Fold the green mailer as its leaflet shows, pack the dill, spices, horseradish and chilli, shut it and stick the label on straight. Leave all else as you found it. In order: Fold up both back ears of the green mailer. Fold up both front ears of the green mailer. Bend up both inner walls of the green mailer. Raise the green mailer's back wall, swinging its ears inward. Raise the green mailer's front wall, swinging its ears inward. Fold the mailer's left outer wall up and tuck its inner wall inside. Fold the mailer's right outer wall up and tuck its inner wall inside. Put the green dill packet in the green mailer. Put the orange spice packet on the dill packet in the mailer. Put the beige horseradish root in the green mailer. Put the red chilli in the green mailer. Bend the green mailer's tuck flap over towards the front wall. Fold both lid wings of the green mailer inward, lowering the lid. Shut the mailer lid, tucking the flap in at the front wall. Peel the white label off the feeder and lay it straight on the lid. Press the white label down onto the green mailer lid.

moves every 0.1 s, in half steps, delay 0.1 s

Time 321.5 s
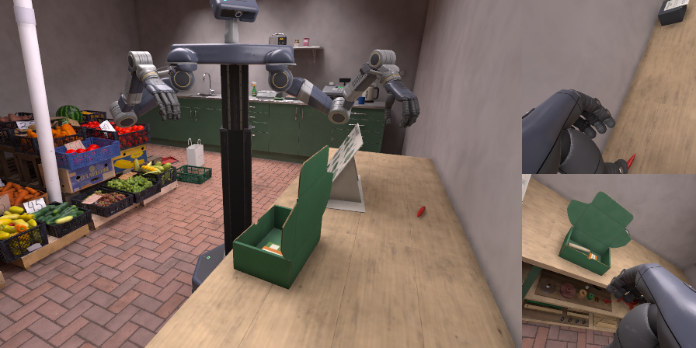C520 R422541506512598488571483432076t515501624i521592626m504592625r488593622l473594607e353548565 L622543493499600496453503588043t515482624i521424626m504424625r487424621l473421609e591541574

L596504485502464498500e513462474
L594510486502466498500e511462472
L581522488502470498500e505476470
L563536489502476498500e501490474
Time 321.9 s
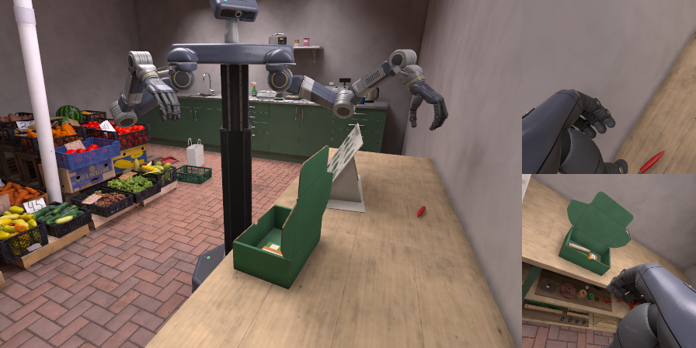C520 R422541506512598488571483432076t515501624i521592626m504592625r488593622l473594607e353548565 L641544491499600499433501574043t515482624i521424626m504424625r487424621l473421609e594535569

L540552491500484498500e495510485
L521566496500490498500e491526496
L508584499e485542503
L500590500e482548507
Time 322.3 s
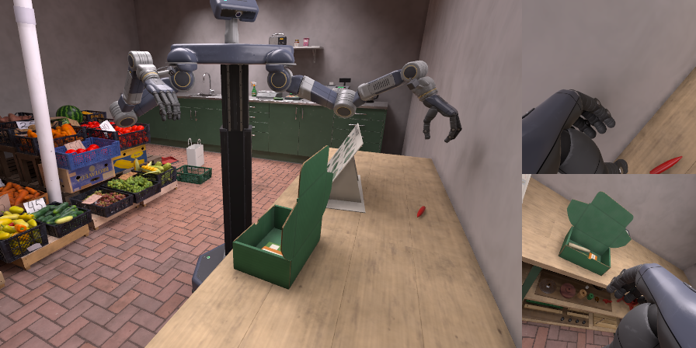C520 R422541506512599488571483432076t515501624i521592626m504592625r488593622l473594607e353548565 L652558489500600500424500564043t515482624i521424626m504424625r487424621l473421609e592538566

L498558502
L496518501
hold
hold
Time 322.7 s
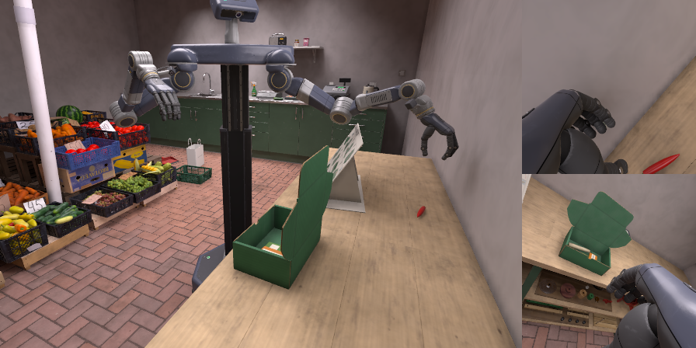C520 R422541506512599488571483432076t515501624i521592626m504592625r488593622l473594607e353548565 L652569489500600500424500565043t515482624i521424626m504424625r487424621l473421609e590543567

hold
hold
L500496502
hold
L497496504
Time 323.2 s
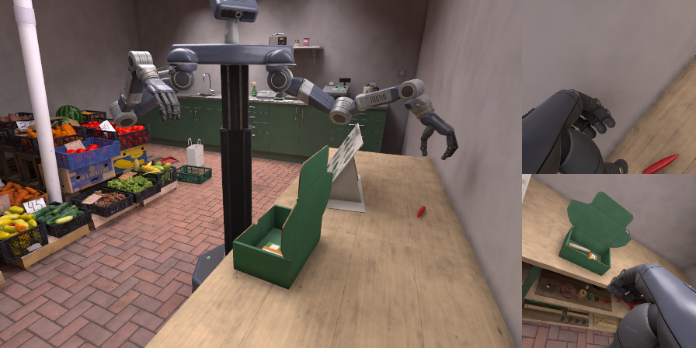C520 R422541506512599488571483432076t515501624i521592626m504592625r488593622l473594607e353548565 L652568489500600500424500565043t515482624i521424626m504424625r487424621l473421609e590542567

hold
hold
L498498502
Le505488507
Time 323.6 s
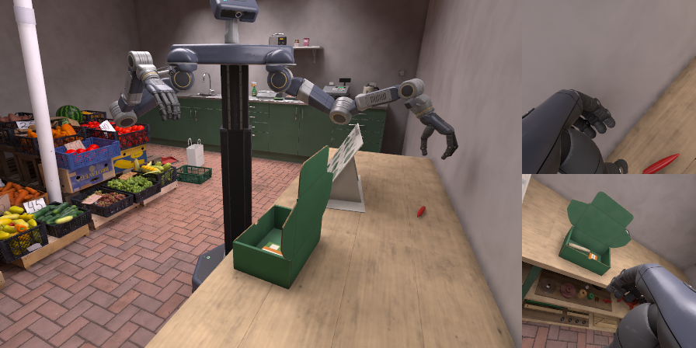C520 R422541506512599488571483432076t515501624i521592626m504592625r488593622l473594607e353548565 L652568489500600500424500565043t515482624i521424626m504424625r487424621l473421609e590542567

Le515472519
Le519460528
Le520454526
Le518448524
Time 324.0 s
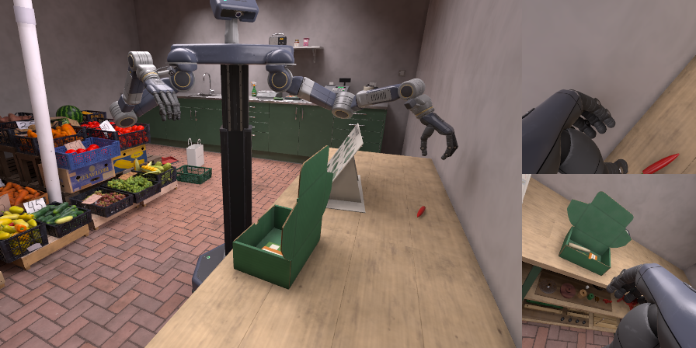C520 R422541506512599488571483432076t515501624i521592626m504592625r488593622l473594607e353548565 L652568489500600500424500565043t515482624i521424626m504424625r487424621l473421609e594535572

Le517444521
Le515440517
Le512442512
Le509444506
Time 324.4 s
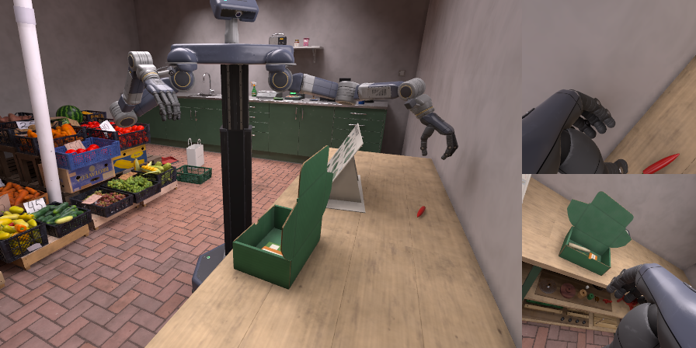C520 R422541506512599488571483432076t515501624i521592626m504592625r488593622l473594607e353548565 L652568489500600500424500564043t515482624i521424626m504424625r487424621l473421609e597522577

Le505444505
Le504440501
Le501440494
Le497440491
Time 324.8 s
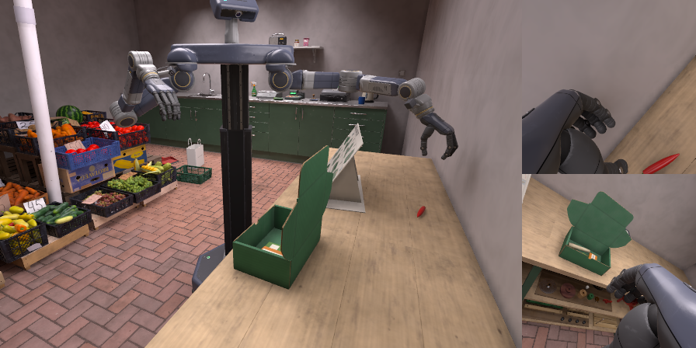C520 R422541506512599488571483432076t515501624i521592626m504592625r488593622l473594607e353548565 L652568489500600500424500564043t515482624i521424626m504424625r487424621l473421609e598512577

Le494440489
Le493446482
Le491450480
L498498502e490454478
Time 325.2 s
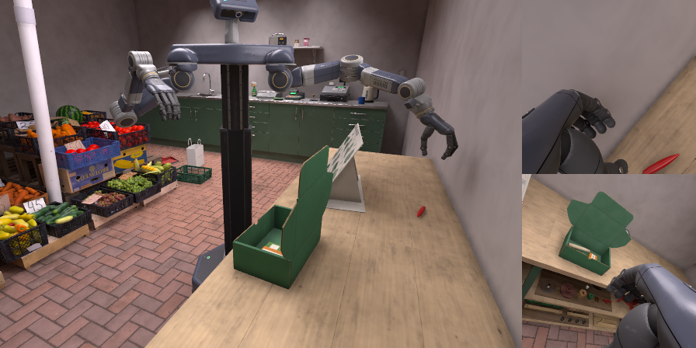C520 R422541506512599488571483432076t515501624i521592626m504592625r488593622l473594607e353548565 L652568489500600500424500565043t515482624i521424626m504424625r487424621l473421609e597499575

Le489462480
hold
hold
hold
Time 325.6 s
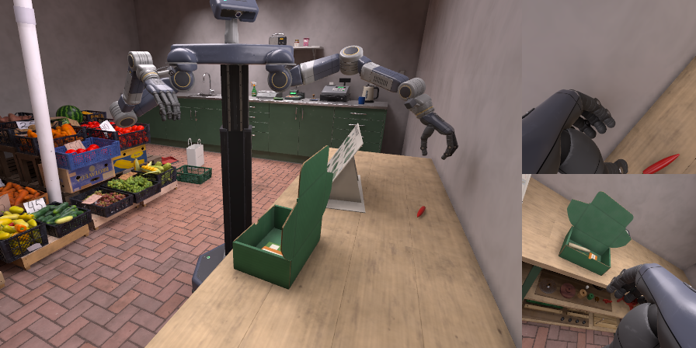C520 R422541506512599488571483432076t515501624i521592626m504592625r488593622l473594607e353548565 L652568489500600500424500564043t515482624i521424626m504424625r487424621l473421609e595492571

L499532506
L501564508500498500500
L501576508e506536487
L503576507e506544491
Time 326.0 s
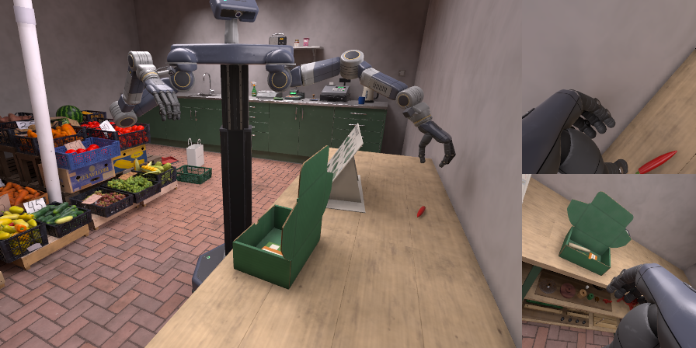C520 R422541506512598488571483432076t515501624i521592626m504592625r488593622l473594607e353548565 L652579490500600500423500564043t515482624i521424626m504424625r487424621l473421609e596497570

L501576506e507558497
L501574508500498500500
L500574510
L501574508
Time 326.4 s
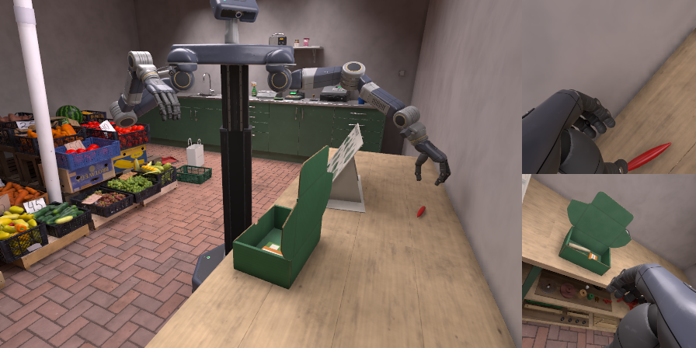C520 R422541506512599488571483432076t515501624i521592626m504592625r488593622l473594607e353548565 L653594491500600500423499563043t515482624i521424626m504424625r487424621l473421609e597507569

L503574509
L503568507498498500500
L499542504e494542499
hold
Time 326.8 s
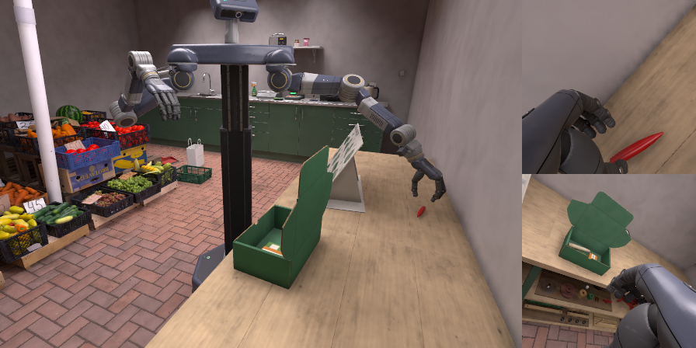C520 R422541506512599488571483432076t515501624i521592626m504592625r488593622l473594607e353548565 L653611492499600500422500563043t515482624i521424626m504424625r487424621l473421609e596521567

hold
hold
L498516498500506498500
L499536496502510498500
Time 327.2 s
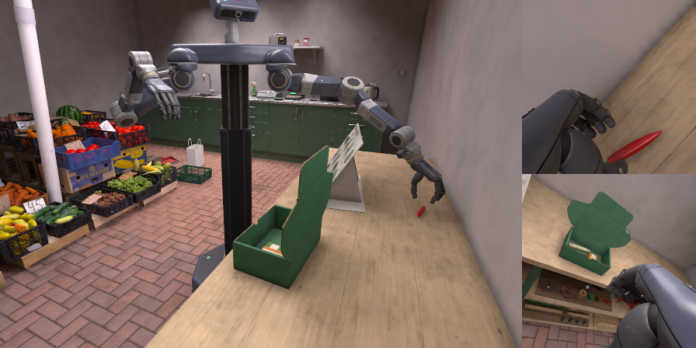C520 R422541506512598488571483432076t515501624i521592626m504592625r488593622l473594607e353548565 L654611492500600500422500563043t515482624i521424626m504424625r487424621l473421609e596522567

L499542496502508500500
L500536498500504500500
L500532502
L497526504
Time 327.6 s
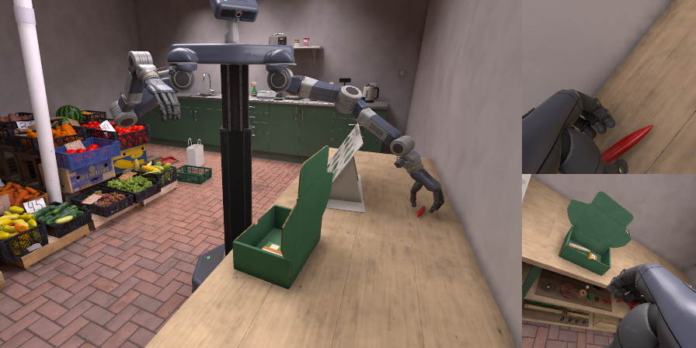C520 R422541506512599488571483432076t515501624i521592626m504592625r488593622l473594607e353548565 L654621491500600501426499567043t515482624i521424626m504424625r487424621l473421609e594532564

L498514502
hold
hold
Lt500495500i500505500m500504500r500504500l500504500
Lt500494500i500506500m500505500r500505500l500505500
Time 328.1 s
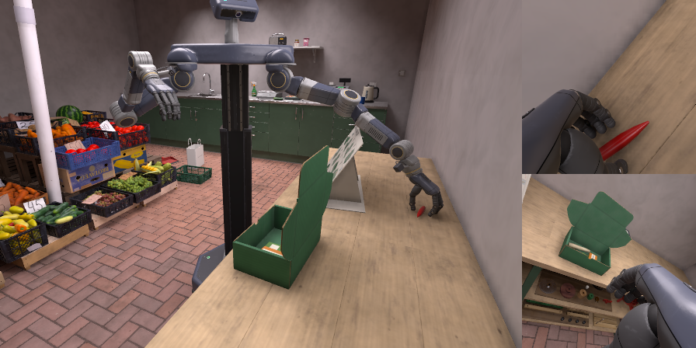C520 R422541506512599488571483432076t515501624i521592626m504592625r488593622l473594607e353548565 L654623491500600501426500567043t515482624i521424626m504424625r487424621l473422609e593534563

Li500506500m500505500r500505500l500505500
Lt500496500i500506500m500505500r500505500l500505500
Lt500496500i500506500m500505500r500505500l500505500
Li500506500m500505500r500505500l500505500
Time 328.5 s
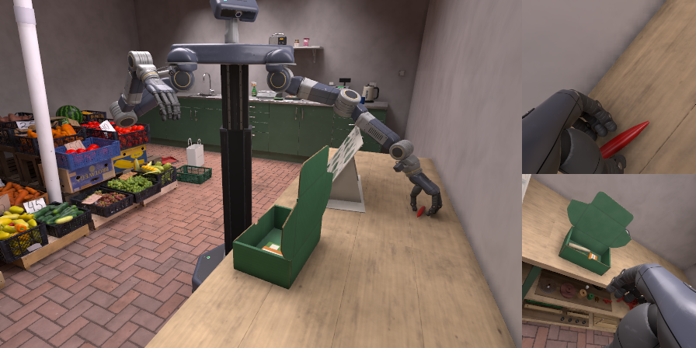C520 R422541506512599488571483432076t515501624i521592626m504592625r488593622l473594607e353548565 L654623491500600501426500567031t515476624i521431626m504430625r487430621l473428609e593534563

Lt500496500i500506500m500505500r500505500l500505500
Lt500496500i500506500m500505500r500505500l500505500
Lt500496500i500506500m500505500r500505500l500505500
Lt500496500i500506500m500505500r500505500l500505500
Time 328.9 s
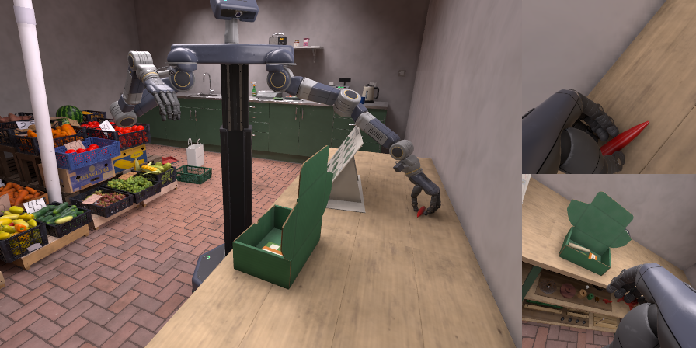C520 R422541506512599488571483432076t515501624i521592626m504592625r488593622l473594607e353548565 L654623491500600501426500567019t515471624i521439626m504437625r487436622l473434609e593534563

Lt499500500i500503500m500505500r500505500l500505500
Lt500501500i500501499m500505500r500505500l500505500
Lt500497500i500504499m499500500r500506500l500506500
Lt501491498i499505498m500499499r500506500l500506500
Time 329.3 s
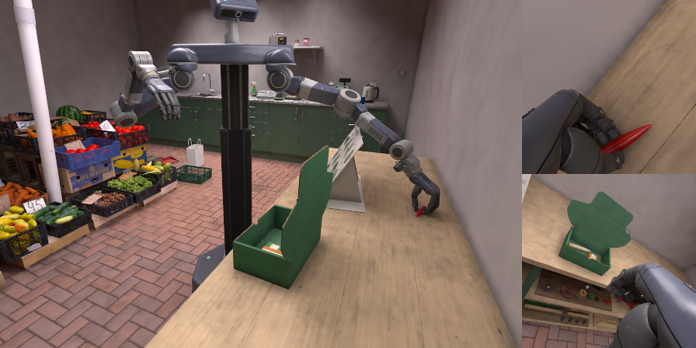C520 R422541506512599488571483432076t515501624i521592626m504592625r488593622l473594607e353548565 L654623491500600501426500567015t515472625i521443626m504443626r487443622l472441609e593534563

Lt501487497i499507498m500500499r500503499
Lt501485496i499508498m500503499
Li500509497r501502499
Lt500487496m500502499
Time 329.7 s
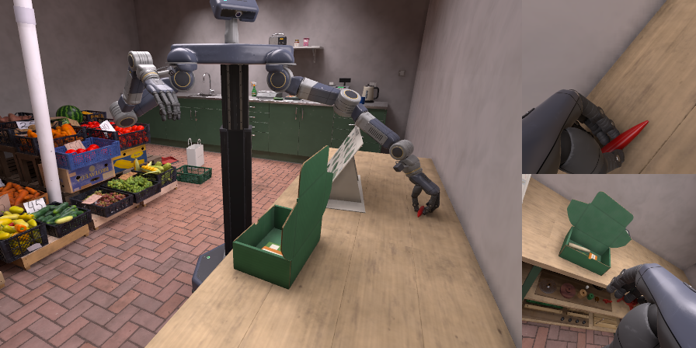C520 R422541506512599488571483432076t515501624i521592626m504592625r488593622l473594607e353548565 L654623491500600501426500567012t516469625i521443626m504443625r487446622l472446609e593534563

hold
hold
L498488502
L498476502
